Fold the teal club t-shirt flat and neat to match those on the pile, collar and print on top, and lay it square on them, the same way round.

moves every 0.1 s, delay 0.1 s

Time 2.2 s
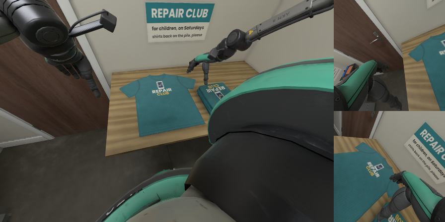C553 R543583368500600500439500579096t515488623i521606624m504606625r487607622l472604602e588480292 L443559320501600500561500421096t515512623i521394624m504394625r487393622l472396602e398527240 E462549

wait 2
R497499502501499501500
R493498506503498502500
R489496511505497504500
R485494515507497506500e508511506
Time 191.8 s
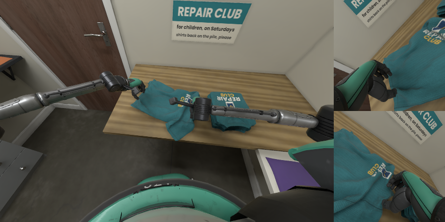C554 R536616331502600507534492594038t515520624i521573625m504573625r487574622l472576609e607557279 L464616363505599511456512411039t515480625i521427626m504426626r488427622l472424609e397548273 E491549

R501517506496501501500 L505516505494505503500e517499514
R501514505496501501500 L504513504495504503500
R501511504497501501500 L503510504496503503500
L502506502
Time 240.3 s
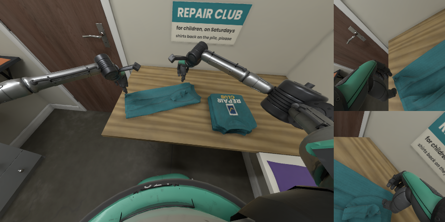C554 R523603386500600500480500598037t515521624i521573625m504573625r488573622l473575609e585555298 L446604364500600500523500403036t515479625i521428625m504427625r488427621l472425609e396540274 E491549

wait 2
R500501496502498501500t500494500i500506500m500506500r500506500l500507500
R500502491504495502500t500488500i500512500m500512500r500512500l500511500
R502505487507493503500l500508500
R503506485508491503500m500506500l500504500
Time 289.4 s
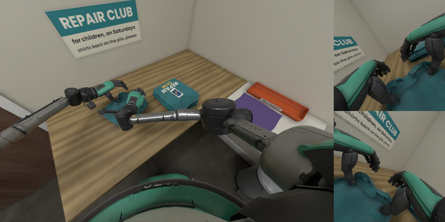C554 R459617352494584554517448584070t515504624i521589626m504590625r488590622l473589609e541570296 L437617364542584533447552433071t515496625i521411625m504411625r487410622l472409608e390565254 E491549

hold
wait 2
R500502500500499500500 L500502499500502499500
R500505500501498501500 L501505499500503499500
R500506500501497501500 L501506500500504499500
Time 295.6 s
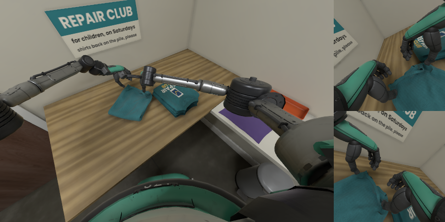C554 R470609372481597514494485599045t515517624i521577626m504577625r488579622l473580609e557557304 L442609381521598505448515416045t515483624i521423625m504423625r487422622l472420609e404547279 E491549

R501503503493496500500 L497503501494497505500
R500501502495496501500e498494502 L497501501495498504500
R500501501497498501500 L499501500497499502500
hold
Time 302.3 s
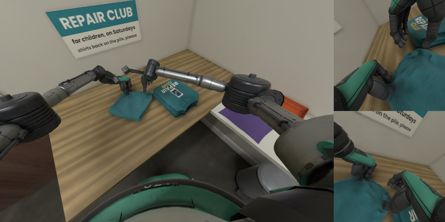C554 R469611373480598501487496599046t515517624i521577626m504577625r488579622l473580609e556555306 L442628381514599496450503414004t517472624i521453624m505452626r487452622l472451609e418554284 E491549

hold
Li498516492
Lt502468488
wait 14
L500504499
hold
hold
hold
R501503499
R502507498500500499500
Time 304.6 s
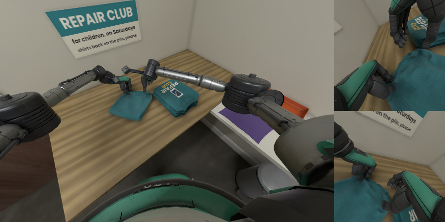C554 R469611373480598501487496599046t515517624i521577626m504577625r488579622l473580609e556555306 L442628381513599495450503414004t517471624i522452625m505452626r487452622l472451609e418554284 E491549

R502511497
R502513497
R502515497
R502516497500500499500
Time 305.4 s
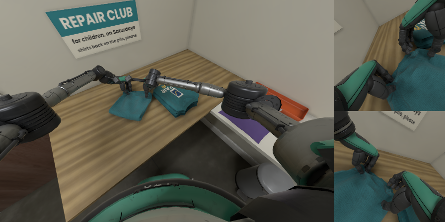C554 R471621371482598501487496599046t515517624i521577626m504577625r488579622l473580609e556559304 L442628381513599495450503414004t517471624i522452625m505452626r487452622l472451609e418554284 E491549

hold
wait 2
R499501501
hold
R499501501
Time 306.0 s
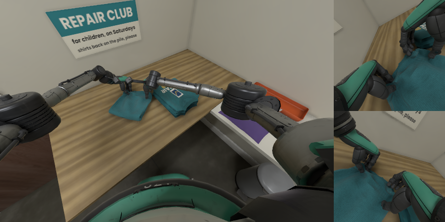C554 R471622371481598501487496599046t515517624i521577626m504577625r488579622l473580609e556560304 L442628381513599495450503414004t517471624i522452625m505452626r487452622l472451609e418554284 E491549

hold
R500500501
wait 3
R500504500
R499510500500501500500
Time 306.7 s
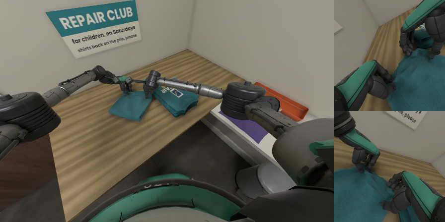C554 R471622371481598501487496599046t515517624i521577626m504577625r488579622l473580609e556560304 L442628381513599495450503414004t517471624i522452625m505452626r487452622l472451609e418554284 E491549

R499516500
R498517500
R499514501
R499509501501500500500
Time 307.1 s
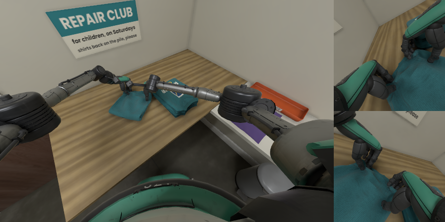C554 R470628371482598501488496599046t515517624i521577626m504577625r488579622l473580609e554562303 L442628381514599495450503414004t517471624i522452625m505452626r487452622l472451609e418554284 E491549

R500506500
hold
R500505500
Rl499500500
hold
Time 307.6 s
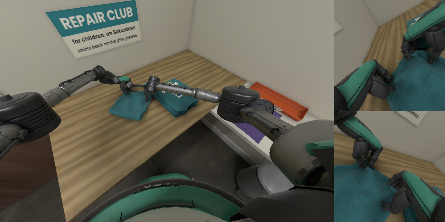C554 R470628371482598502487496599046t515516625i521577626m504577625r488579622l472580609e553563303 L442628381513599496450503414004t517470624i522452625m505452626r487452622l472451609e418554285 E491549

Rt499500501
hold
Rl499499501
hold
Rl500499501
hold
Rt500504500i500496500m500497501r500496500l501502500
Rt500506500i500494500m500496501r500495500l500503499
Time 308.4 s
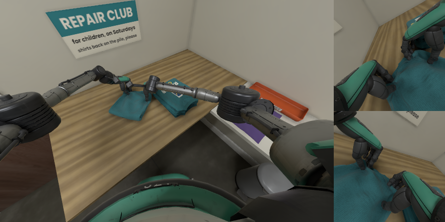C554 R470628371482598502487496599046t515516625i521577626m504577625r488579622l472580610e553563303 L442628381513599496450503414004t517470624i522452625m505452626r487452622l472451609e418554285 E491549

Ri500494500m500495500r500495500l500503499
Rt500506500i500494500m500494500r500494500
Rt500507500i500494500m500494500r500494500
R501505501i500494500m500494500r500494500
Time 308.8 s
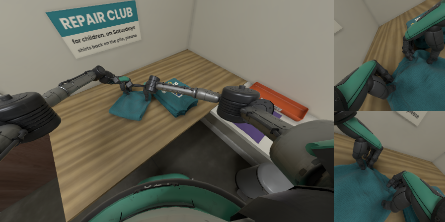C554 R470628371482598502487496599038t515519625i521571626m504572626r488572622l472583609e553563303 L442628381513599496450503414004t517470624i522452625m505452626r487452622l472451609e418554285 E491549

Rt500508499i500494499m500494499r500494500
Rt500508499i500494500m500494500r500494500
Rt499508499i500494500m500495500r500494499
Ri500495500m500495500r500494499
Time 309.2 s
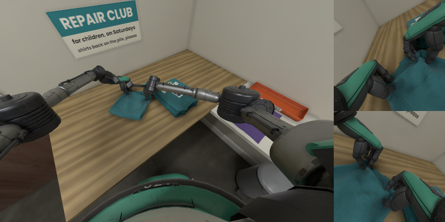C554 R470628371481598502487496599026t516523625i521564625m504564625r488565622l472583609e553563303 L442628381513599496450503414004t517470624i522452625m505452626r487452622l472451609e418554285 E491549

Rt499501500i500493500m500494500r500494500
Ri500494500m500494500
Ri500493499m500494499r500495500
Ri500492499m500494499r500494500
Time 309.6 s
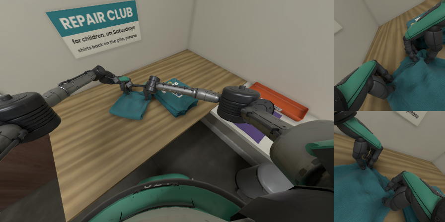C554 R470628371481598502488495599019t516524625i521557626m504558626r488558622l472583609e553563303 L442628381513599496450503414004t517470624i522452625m505452626r487452622l472451609e418554285 E491549

Ri500493499m500494499r500494500
Ri500493499m500495500r500494499
R500506500i500494498m500495500r500493499
Rm500495500
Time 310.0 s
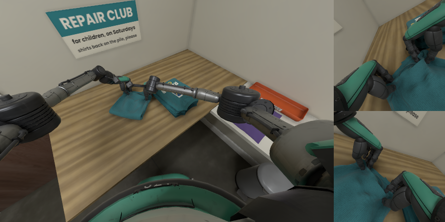C554 R470628371481598502488495599013t516524625i521551626m504552625r488552622l472583609e553563302 L442628381513599496450503414004t517470624i522452625m505452626r487452622l472451609e418554285 E491549

R500505500t500517496i499493497m501497498l500499500
Rt501528492i498490496m501495497l500498500
Rt502536487i498486493m501493495l500497500
hold
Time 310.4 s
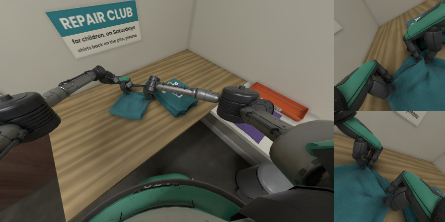C554 R470628371481598502488495599005t516527625i520546624m504548624r487548622l472582609e553563302 L442628381513599496450503414004t517470624i522452625m505452626r487452622l472451609e418554285 E491549

Rl500497500
R501506501m501494497
Ri498483492l500497500
Rt502531488
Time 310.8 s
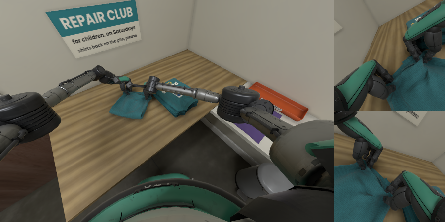C554 R470628371481598502488495599003t516530624i521548625m505547624r487548622l473579609e553563302 L442628381513599496450503414004t517470624i522452625m505452626r487452622l472451609e418554285 E491549

R501505500m500493497l500497500
Rt502532487
Rl500498500
Rl500498500
Rl500498500
Rm500493496l500498500
R500506500l500498500
hold
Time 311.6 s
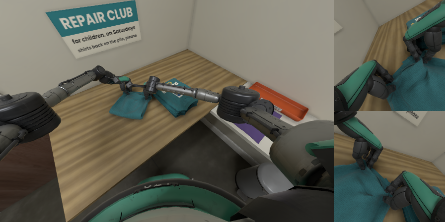C554 R470628371481598503488495599002t517530624i522548625m506546624r487548622l473574609e553563302 L442628381513599496450503414004t517470624i522452625m505452626r487452622l472451609e418554285 E491549

Rl500498500
R501505500
hold
Rl500499500
R500506500
Rl499499500
hold
Rl500498500
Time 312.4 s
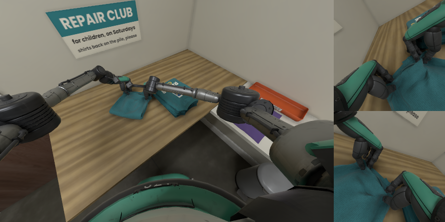C554 R470628371482598503487495599002t517530624i522548625m507546624r487547622l473571609e553563302 L442628381513599496450503414004t517470624i522452625m505452626r487452622l472451609e418554285 E491549

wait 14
R500502499 L500501499
R500499498 L499498498
R499495498 L499494497
R499490497 L499490495
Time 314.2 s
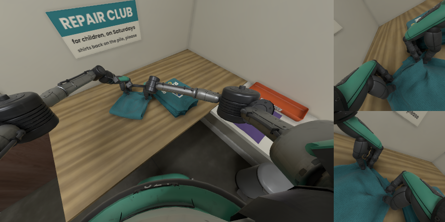C554 R470628371482598502488495599002t517530624i522548625m507546624r487548622l473570609e554563302 L442627381513599495450503414003t517470624i522452625m505452626r487452622l472451609e416554284 E491549

R498485496t501529489i497485493m497494497 L499486494
R499483496t500524492i498488495m497495498 L498483495
R499481496502500500500t501525492 L499481495501500499500
R500481496503501500500t501525491m501496498 L499482495503500498500
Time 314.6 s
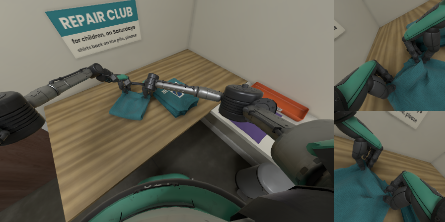C554 R469623369482598502488495599000t516531624i523548625m504545624r488547622l473570609e555561303 L442622379513599495450503414003t517470624i522452625m505452626r487453622l472451609e410551282 E491549

R499481496504501501500t502524491 L499481495504499497500
R499481496504501501500t503525491m501495497 L498481495504499497500
R499481496504501501500t503526490i493488494l500499500 L499481495504499497500
R499482496504500501500t503527490m500494497e506493503 L499483496504500498500
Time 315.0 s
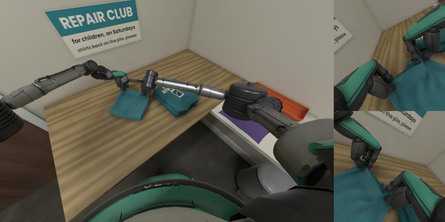C554 R469615368481598507489490599000t515533624i526547625m504546625r488547622l473570609e558560303 L441615377516599500451508413003t517470624i522451625m505452626r487453622l472451609e403548277 E491549

R500484497503500500500i494487494 L499485496504500498500
R501486498503500500500t504528489m501494496 L499487497503500498500
R500488499502501500500i496485493l500499500 L500489497502499498500e492494495
R500491499502501501500t506529488i500483492 L500491498502499498500e494494497
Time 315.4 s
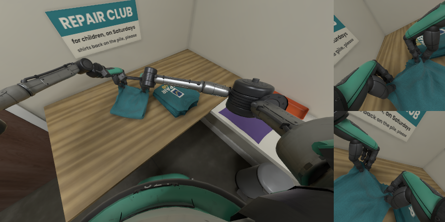C554 R469609367480597512490485598000t512533624i519549625m503546625r488547622l473569609e560558304 L441609376519598506451515414003t517470624i522451625m505452626r487453622l472451609e397546274 E491549

R499494499m502493496 L499495499
Rt505529488
Rt505529487i498481491l500499500
Rm499491495
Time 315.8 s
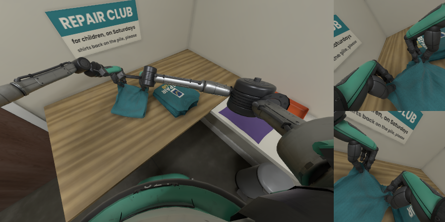C554 R469606367480597514491484598000t513534624i521550625m506547626r488547622l473568609e561557304 L441606376521598508453517414003t517470624i522451625m505452626r487453622l472451609e396545273 E491549

hold
hold
Rl500499500
R501499499
hold
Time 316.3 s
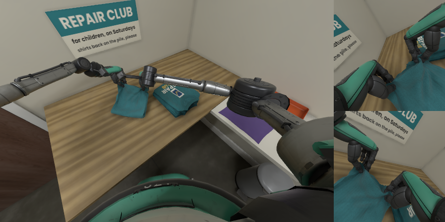C554 R469606367480597514491484598000t513535624i522550626m502546625r488547621l473568609e560557304 L441606376521598508453517414003t517470624i522451625m505452626r487453622l472451609e396545273 E491549

Rl500499500
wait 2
R500499499l500499500 L500499499
R499496498501500500500 L500495498
R499492496 L499491496501500500500
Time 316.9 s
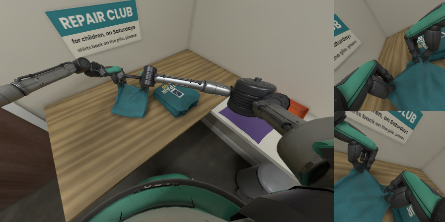C554 R469606367480597514491484598000t513535624i522550626m502546625r488547621l473566609e561557304 L441606376521598508453517414003t517470624i522451625m505452626r487453622l472451609e396545273 E491549

R499488495502500500500l500499500 L498488494501500499500
R499486495 L497487493501500499500
R498485495502500499500 L498485493501500499500
R498484495502500499500l500499500 L497483493502500499500
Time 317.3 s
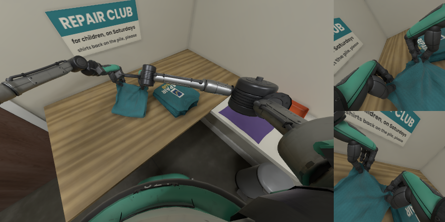C554 R468602365480597516491481598000t513535624i522550626m502546625r488547621l472566609e561557304 L440602374522597509453518414003t517469624i522451625m505452626r487453622l472451609e393543270 E491549

R499483495502500500500 L498482492502500498500
R500481495502500500500 L498481492502500498500
R500479495502500500500l500499500e502491503 L498479492502500498500
R499478496503500500500e501490504 L499477493502500498500
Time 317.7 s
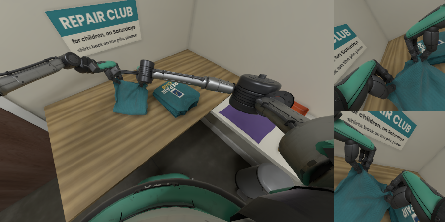C554 R468596364480596519491479597000t513535624i522550626m502546625r488547621l472565609e562555305 L439595371524597511453521414003t517469624i522451625m505452626r487453622l472451609e389541266 E491549

R500477496503501500500e501490503 L499477493502500498500
R500476497503501500500l500499500 L500477494502499498500
R501473498503500500500 L501474496502499498500
R502474498503498500500 L502474496502498498500
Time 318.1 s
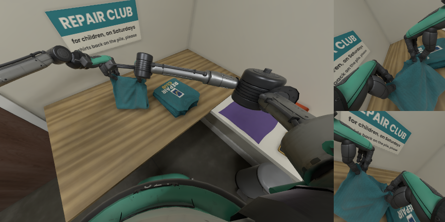C554 R468586362480595523492475596000t513535624i522550626m502546625r488547621l472564609e563551306 L439586369526595514454525415003t517469624i522451625m505452626r487453622l472451609e385538262 E491549

R503472500504496500500l501499500 L503471497502496498500e494486493
R504469503504495501500 L503469498503494498500
R505466505503494501500e511485502 L505466499503492498500
R506465507503493501500t505528488l500499500e512483502 L506466499503492499500
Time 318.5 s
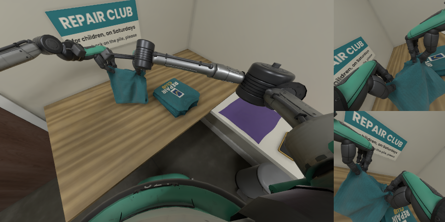C554 R469575363479594527487470595000t513535624i522550626m502546625r488547621l472563609e565547307 L440575368528594519460529413003t517469624i522451625m505452626r487453622l472451609e383533260 E491549

R507467509504493501500 L506467500503492499500
R508472509504493501500 L507473500503492499500
R509477511503493501500l500499500 L507478501503492498500
R510484512503493501500 L509484501503492499500
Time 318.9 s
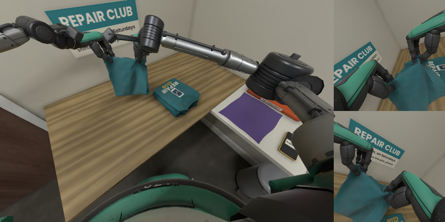C554 R471562366475592529479465591000t513535624i522550626m502546625r488547621l472563609e570542307 L442562368527593526470534411003t517469624i522451625m505452626r487453622l472451609e382528258 E491549

R511490513502492501500l501499500 L510490502502491499500
R513493513502490501500l501499500 L513493503502490500500
R515495515501490500500 L516496504501489500500
R517496516501490500500l500499500 L519496505501490500500
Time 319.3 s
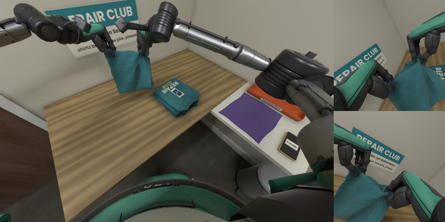C554 R475557371471591529469462587000t513535624i522550626m502546625r488547621l472562609e575540306 L446557369524591532482537409003t516469624i522451625m505451626r487453622l472451609e383526259 E491549

R518496517500491500500 L519496507501490500500e510496514
R519496517501491501500l500499500 L520497508501490500500e512496516
R520496517501491501500l501498500 L522497508501491500500
R520498517501491501500 L523498508501491500500
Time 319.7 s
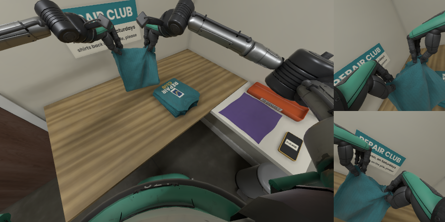C554 R482556378467591526458462582000t513535624i522550626m502546625r488547621l472561609e581539304 L453556372519591537494538408003t516469624i522451625m505451626r487453622l472451609e387525265 E491549

R520498518500492500500 L523497509501492500500
R520498517500493500500l500499500 L522498509501492500500
R519498516501494500500 L521499509501493500500t503470488
R518498515501494501500l500499500 L520499508500493500500
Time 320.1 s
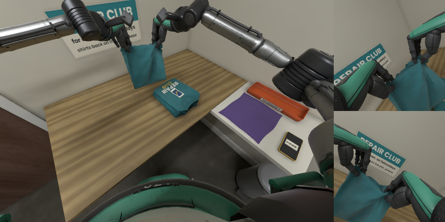C554 R490555384464591522449461577000t514535624i522550626m502546625r488547621l473559609e584538303 L462555375515591540505539408003t516469624i522451625m505451626r487453622l472451609e394525273 E491549

R517499514501494500500l500498500 L519499507500494500500
R516499513500495500500e500498500 L517499506501495500500e517496513
R513500511500495500500e499498501 L515500506501495500500
R511499509501496500500l501498499 L513499505501496500500
